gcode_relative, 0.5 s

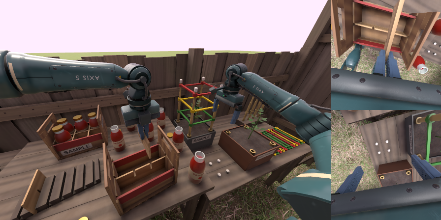R 460 -459 264, -1 0 -100, 100 0 -1, 110. L 423 -56 285, 0 0 -100, 15 -99 0, 5. Base. Camera 114 -30 564, 82 -29 -50, -33 -94 0

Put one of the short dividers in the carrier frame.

T2 G91 G1 X-3.1 Y-16.9 Z-73.2 A-0.1 B0.1 C0.0 S0.0
